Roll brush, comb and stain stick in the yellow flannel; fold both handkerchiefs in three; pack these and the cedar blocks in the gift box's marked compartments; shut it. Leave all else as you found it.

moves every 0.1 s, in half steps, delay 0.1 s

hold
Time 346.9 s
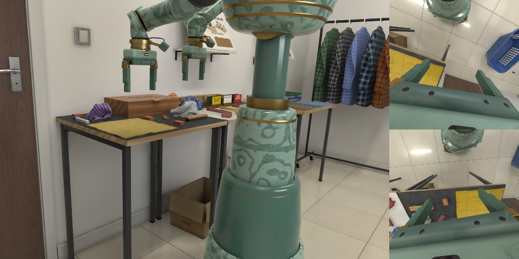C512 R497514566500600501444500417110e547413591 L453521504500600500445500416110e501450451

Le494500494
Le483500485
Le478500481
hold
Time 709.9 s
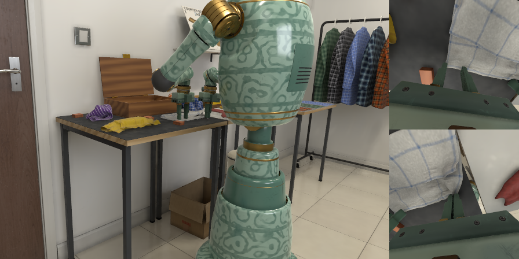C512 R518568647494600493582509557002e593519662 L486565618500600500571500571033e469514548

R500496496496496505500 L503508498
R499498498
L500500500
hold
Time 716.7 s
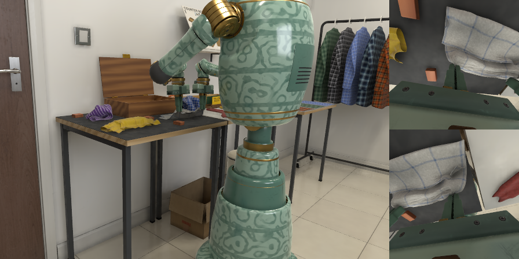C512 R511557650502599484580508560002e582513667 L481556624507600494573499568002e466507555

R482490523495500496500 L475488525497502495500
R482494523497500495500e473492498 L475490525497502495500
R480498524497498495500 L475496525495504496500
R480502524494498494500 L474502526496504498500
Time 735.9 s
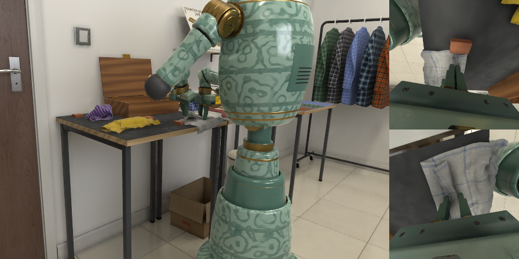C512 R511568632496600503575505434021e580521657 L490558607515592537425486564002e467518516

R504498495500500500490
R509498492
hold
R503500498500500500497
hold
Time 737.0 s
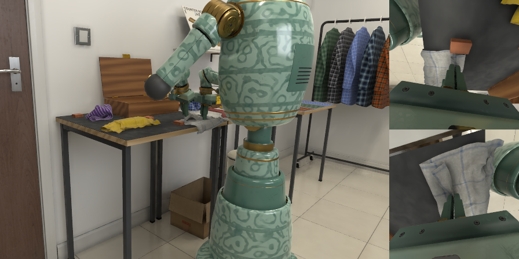C512 R512567631496600503575505434004e581521657 L490558607515592536425487564002e467518517

R500476504 L496492505494500502500
R499474506 L496492505491502501500
R496474505500500500504 L496494505491502501500
R495474508497500499500 L494492506493500500500
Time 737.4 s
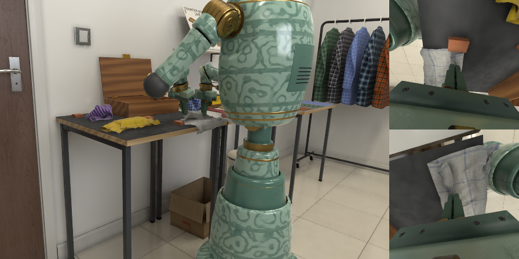C512 R512562632496600503575505434002e580519659 L489557608515594532425490565002e465517521

R495474508493500500500 L496492505493500500500
R494474506493500500500e497492507 L496492505493500500500e498496520
R493476507493500500500 L496492505493500500500
R494480506494500502500 L496492505494500502500
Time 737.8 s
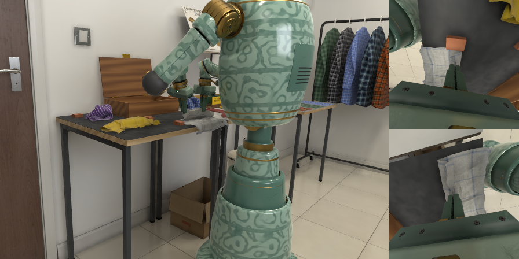C512 R511556634496600499575502434002e578517661 L488555609515595526425494566002e464516525

R495482508494500502500 L498494504494502502500
R496486505 L498496504
R498490504497500499500 L498498501497500499500
L500498500
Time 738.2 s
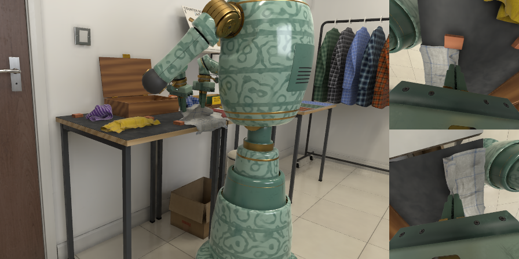C512 R510553635496600495575500434002e578515663 L487554610514596522426496567002e463514528

hold
hold
hold
hold
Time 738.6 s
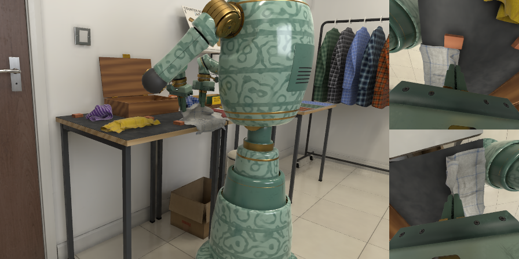C512 R509552635496600494575499434002e577515664 L487554610515597521425496567002e463514529

hold
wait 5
R498490501499500503500 L498488504501500502500
R496478505498500504500 L495472508
R492468510496500505500 L493458511502500503500
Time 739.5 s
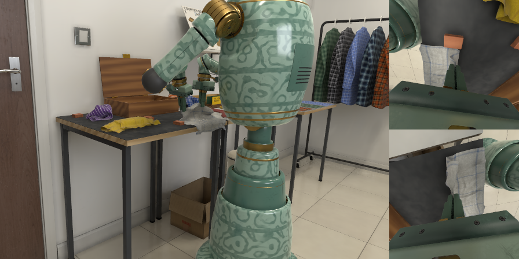C512 R509551635495600494575500434002e577514664 L487553610514597522425496567002e462513529

R490460511497500507500 L491448515503498505500
R490456514495500508500 L490442518503498505500
R490456514495500508500 L490440518502500506500
R490456514495500508500e500488512 L492442517503500508500
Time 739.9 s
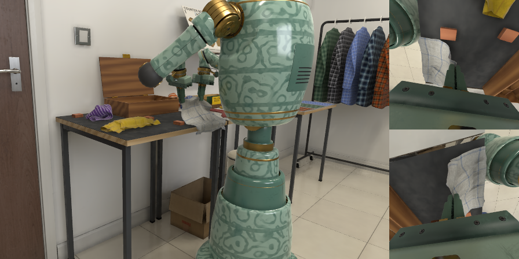C512 R507543638490599491575501433002e577510668 L485542614511597524425492566002e458508534

R491456513492500510500 L493442516503498508500
R490454511490500514500 L495440515503498508500e483466530
R490454511487500517500 L497440514503500508500e486464530
R490454511483500518500 L497440514503500508500e483458530
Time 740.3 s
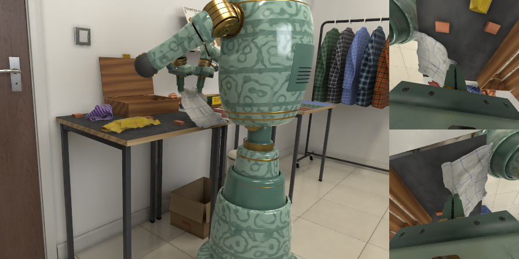C512 R505533641482597486574504433002e578508670 L483529617505597526425486565002e453500540

R492454510483500518500 L497440514504498510500e483454530
R492456510483500518500 L497440514504498510500e485450528
R491458508484500520500 L497440514501500509500e488446529
R489460505484500520500 L497440514503500508500e491448527
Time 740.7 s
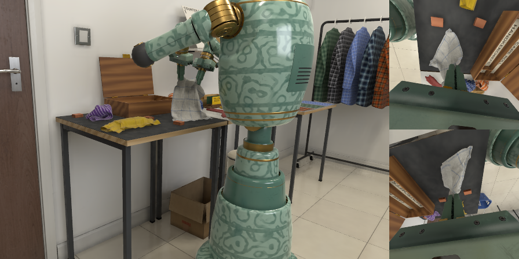C512 R503523643469591473574505433002e581508672 L482515620498596528426479564002e450490547

R488464503483500518500 L499440513505498508500e492450524
R487470499483500518500 L501440513505498508500e493450523
R487474494483500518500 L504440514507500507500e497452521
R487476494483500518500 L504440514507500507500e498452520
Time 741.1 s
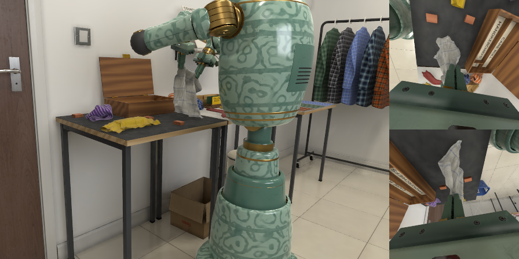C512 R500515644457582462573506432002e583511670 L482502623491595531427473563002e448478552

R486480492483500518500 L503442512507498507500e500452519
R486482492485498517500 L503448512506498506500e501456516
R490484495487500513500 L504456510506500506500e500464512
R492488495490500511500 L503466508505500504500e505474511
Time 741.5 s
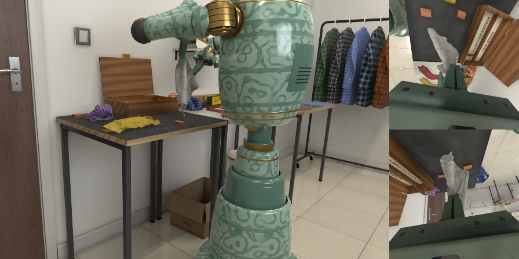C512 R497511643447570452573507432002e584515665 L482490626486593535428466561002e448468556

R495492496494500509500 L503474505502500503500
hold
L500496500501500502500
hold
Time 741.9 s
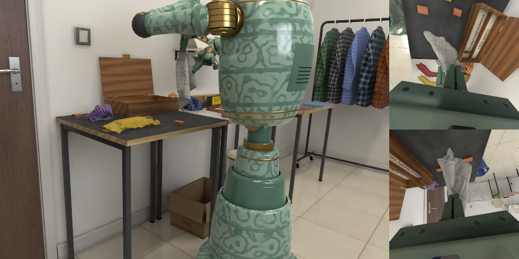C512 R496509642443564448572508431002e584517663 L483484628484591537429463560002e448463558

R500498500
L502500499
hold
hold
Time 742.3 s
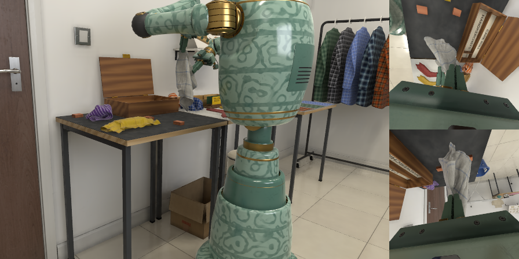C512 R495509642443564448572508431002e584517663 L483484628483591537429463560002e448463558

hold
hold
hold
hold
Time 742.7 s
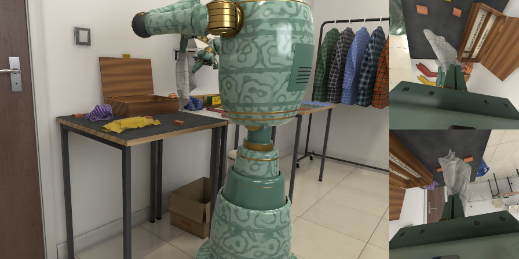C512 R495509642443564448572508431002e584517663 L483484628483591537429463560002e448463558

hold
hold
hold
hold
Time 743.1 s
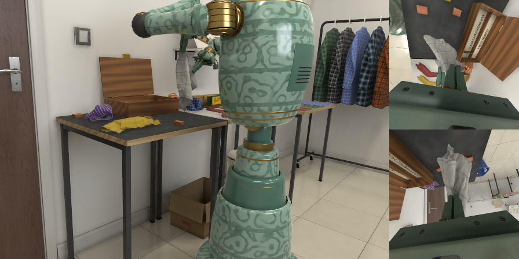C512 R495509642443564448572508431002e584517663 L483484628483591537429463560002e448463558

hold
hold
hold
hold
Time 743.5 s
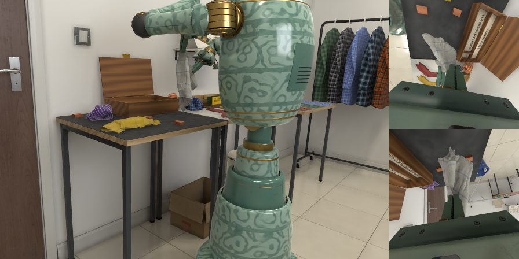C512 R495509642443564448572508431002e584517663 L483484628483591537429463560002e448463558

hold
R500500500500500500538
hold
hold
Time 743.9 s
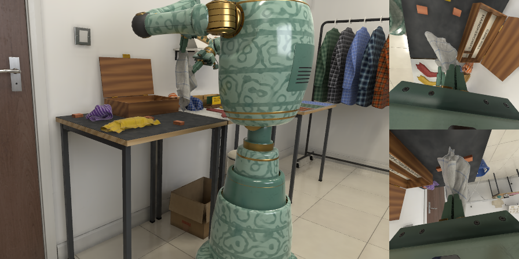C512 R495509642443564448572508431007e584517663 L483484628483591537429463560002e448463558

hold
hold
hold
hold
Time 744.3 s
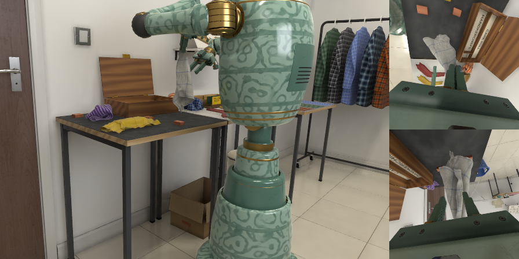C512 R495509642443564448572508431040e584517663 L483484628483591537429463560002e448463558

hold
hold
hold
R508494505500500500510
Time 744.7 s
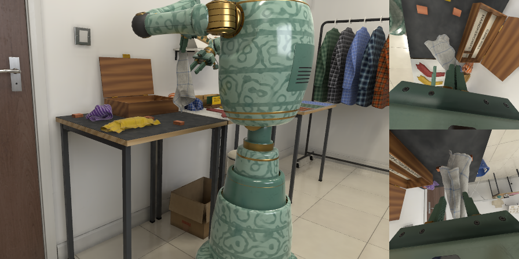C512 R495509642443564448572508431040e584517663 L483484628483591537429463560002e448463558

R516488514
R525484525
R529488531
R525508529499498498500
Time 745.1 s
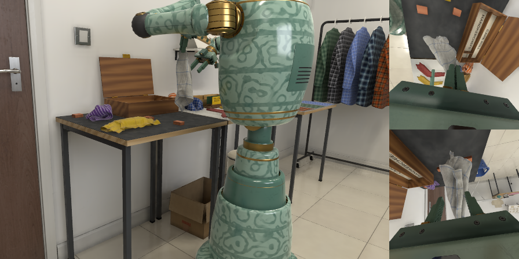C512 R498507645443564448572508431050e587515666 L483484628483591537429463560002e448463558

R519528523498498497500
R512542516498498497500e514518484
R506548510498498497500
R504548507496498498500
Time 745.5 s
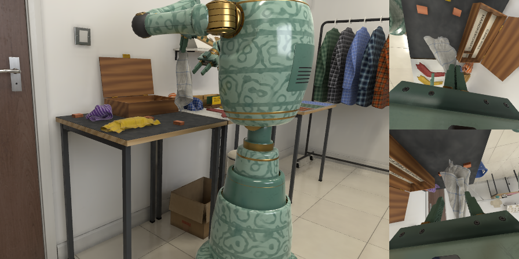C512 R503512651445564447573506432050e592516665 L483484628483591537429463560002e448463558

R504548507
R504550507498498497500
R504548507e502516480
R503542508498500497500
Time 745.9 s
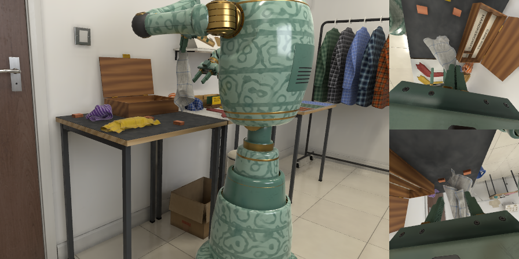C512 R504523652447564444574502433050e594520661 L483484628483591537429463560002e448463558

R503536505
R504526502499498498500
R502518503
R501510502
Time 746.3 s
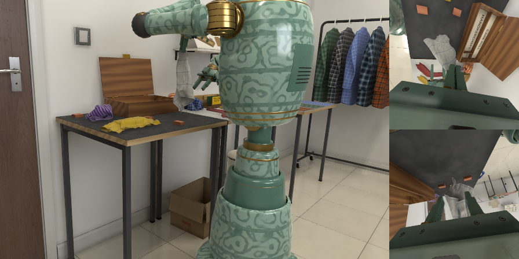C512 R504532654449564443575500434050e594523658 L483484628483591537429463560002e448463558

hold
hold
hold
hold
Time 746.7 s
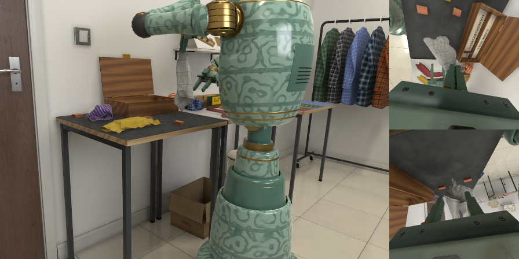C512 R505533654449564442575500434050e595523658 L483484628483591537429463560002e448463558

hold
hold
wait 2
R498496497498496501494
R494492494495488503500
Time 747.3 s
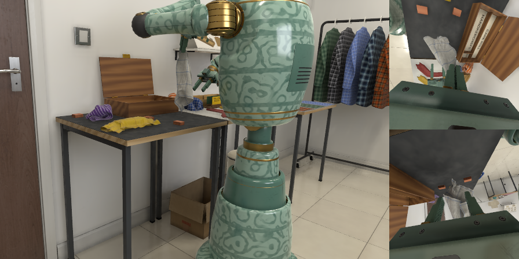C512 R505533654449564442575500434050e595523658 L483484628483591537429463560002e448463558

R489488490492480505494
R486486490489476505500
R485486488487476506494
R486486490487476506500
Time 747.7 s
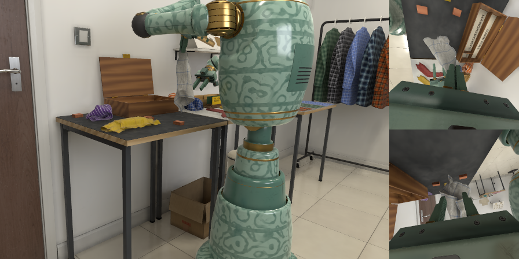C512 R502531652456559432583499445038e589520661 L483484628483591537429463560002e448463558

R488486489488474507496
R488486489488474507500
R488486489487474506500
R488486489487474506500
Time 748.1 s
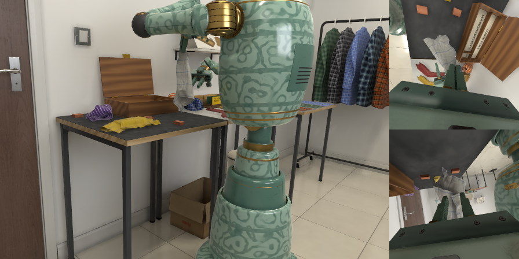C512 R499528650468549419593499462028e581516664 L483484628483591537429463560002e448463558

R490490488487474506500
R491492486489476505500
R495498484490478504500
R498502485492480503500
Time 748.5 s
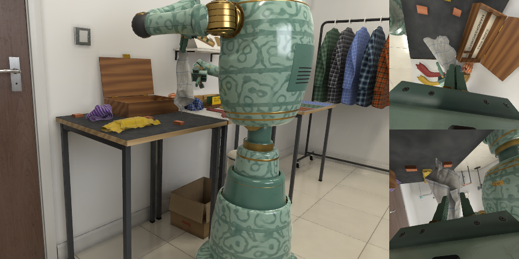C512 R497526647483540410598500481028e572510666 L483484628483591537429463560002e448463558

R499504487494486502500
R499502491496490500500
R501500494
hold
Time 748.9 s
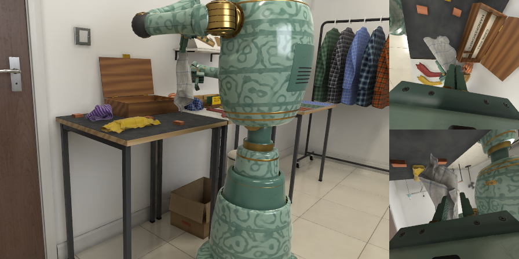C512 R496526644494535406600500493028e566507665 L483484628483591537429463560002e448463558

hold
hold
R498502494
R498504489
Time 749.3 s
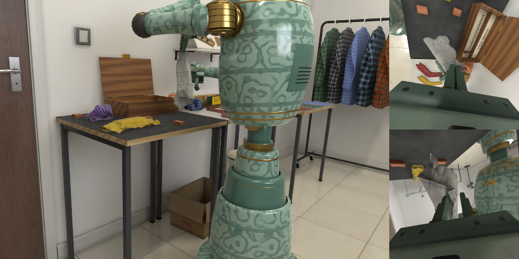C512 R496526644494535406600500494028e566507665 L483484628483591537429463560002e448463558

R497504483
R496506479
R497508476e495516482
R497508476
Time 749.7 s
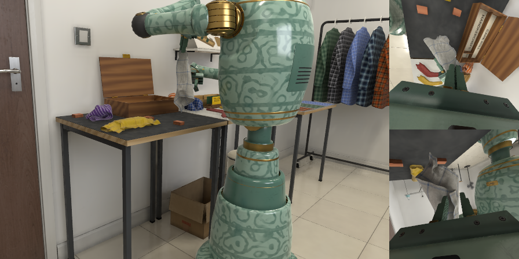C512 R496528640494535406600500494028e566509663 L483484628483591537429463560002e448463558

R498506478498500501500
R499506484
R500502488
R501502490
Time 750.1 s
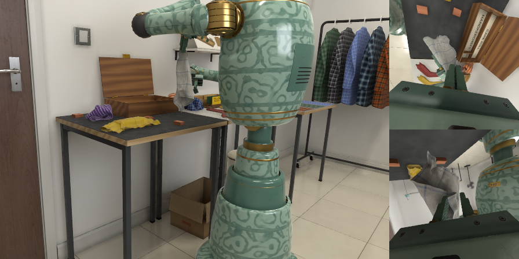C512 R495529636494534406600500494028e565512660 L483484628483591537429463560002e448463558

hold
R501500497
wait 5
R500500500500500500497
hold
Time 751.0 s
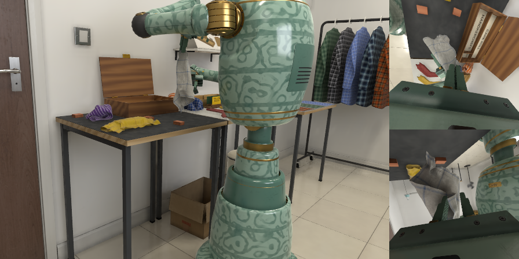C512 R495530635494534406600500494028e566513659 L483484628483591537429463560002e448463558

R502498499500500500497
hold
R500500500500500500497
R500500500
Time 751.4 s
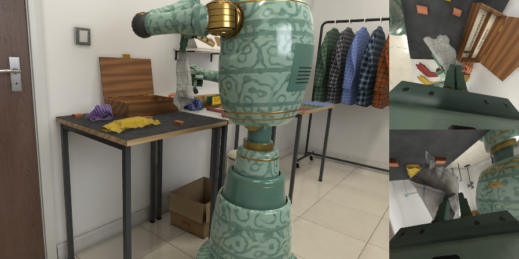C512 R495530635494534406600500494022e566513659 L483484628483591537429463560002e448463558

R502498499500500500497
R502498499
R500500500500500500497
hold
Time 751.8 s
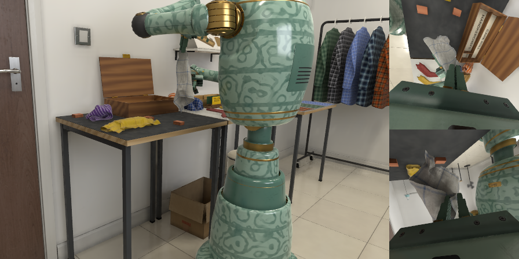C512 R495530635494534406600500494016e566513659 L483484628483591537429463560002e448463558

R501498497500500500497
R502498499
R502500499502500499497
R500500500
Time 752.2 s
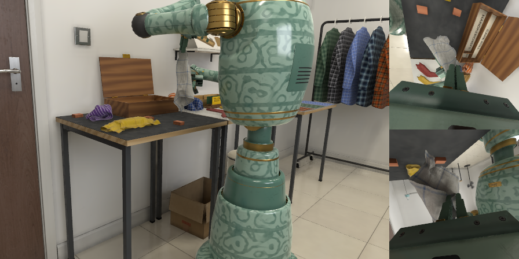C512 R495530635494534406600500494010e566513659 L483484628483591537429463560002e448463558

R500498500500500500497
hold
hold
hold
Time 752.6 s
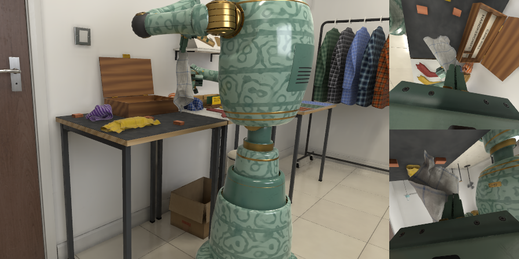C512 R495530635494534406600500494002e566513659 L483484628483591537429463560002e448463558

hold
R502500499500500500508
hold
hold
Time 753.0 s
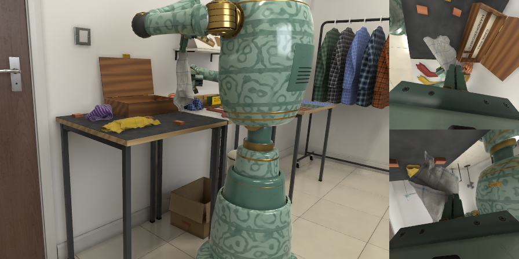C512 R495530635494534406600500494002e566513659 L483484628483591537429463560002e448463558

hold
hold
R500500500500500500504
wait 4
R499494506506504498500 L496502500499500498500
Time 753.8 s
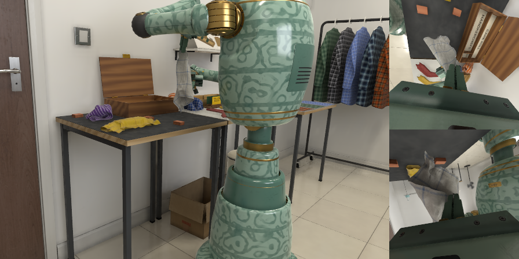C512 R495530635494534406600500494002e566513659 L483484628483591537429463560002e448463558

R497490514512508497500 L489506505
R496486524521512496500 L483510506496500498500
R497482533527516495500 L478514507495500496500
R498480534529516494500 L476514508495500496500
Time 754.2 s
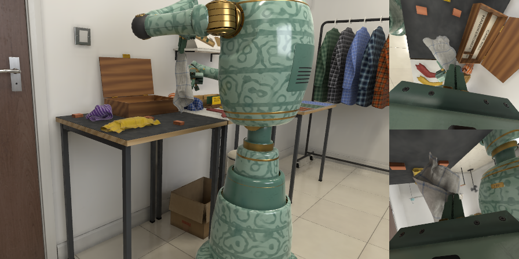C512 R494528638490543410599499488002e567512661 L480486629485592536428465560002e448465558

R497480533528516492500 L476514508493500497500
R495480534528516492500 L478514509493500497500
R496480535529516494500 L478516509495500496500
R496480535531516492500 L478516509495500496500
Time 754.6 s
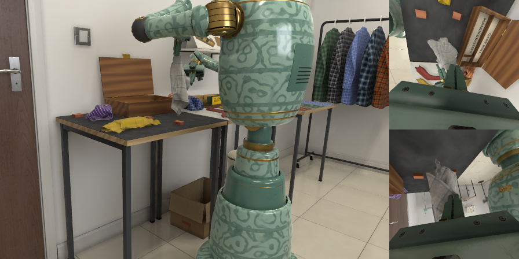C512 R493524646482562424597497475002e570508667 L475489631488594531428470562002e448468557

R495480534530518491500e499478517 L476516508494500499500
R495478536528518492500 L478516509494500499500
R496478535528516492500 L478516509495500496500e507518507
R496478535530516491500 L478514509495500496500
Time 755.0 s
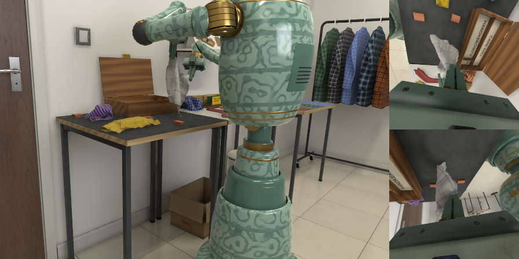C512 R492519654478579443593499462002e570503671 L470493633490596527427475563002e449470558

R496478535529516489500 L479516508493500497500
R495476534528516487500 L480516510493500497500
R495476534528516487500 L479516511494500499500
R494476535528516487500 L479516511494500499500
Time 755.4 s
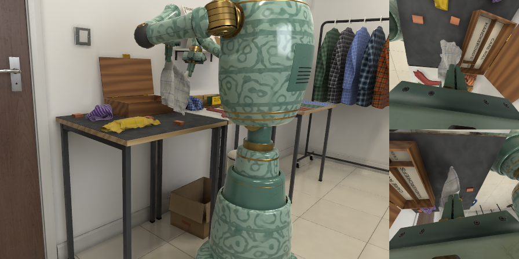C512 R491515662479591464587501451002e568494676 L465497635494597522426481565002e450473560

R494476535528516487500 L480516510495500496500
R495476534529516489500 L480516510495500496500
R497476533529516489500 L480516510493500497500
R498478530524516490500 L482514509494500499500
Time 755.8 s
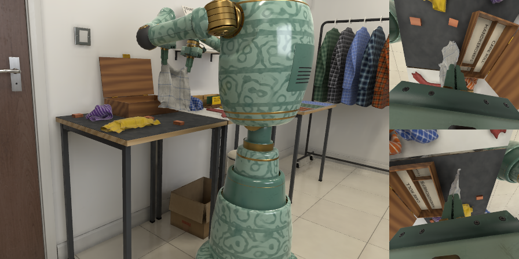C512 R490509670485598487581505441002e565484679 L460501638496598518426486566002e452474562

R497480525521512492500 L485512507497500499500
R497484518515508493500 L489508505497500499500
R499488513511506495500 L492504503
R499492506506504498500e493496497 L497502502
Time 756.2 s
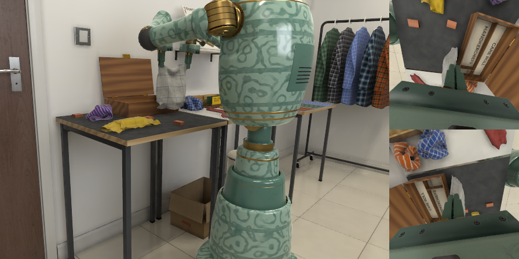C512 R489505676491600504575509435002e561476680 L456504640498599514426489566002e453475564

Re496504498
R502500499
L502498499499500498500
hold
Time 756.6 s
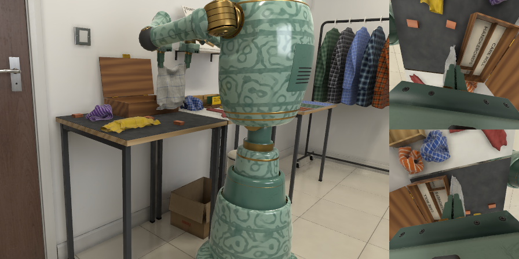C512 R489504677492599507574510434002e560476679 L456504640497599514426489566002e454475565

hold
hold
hold
hold
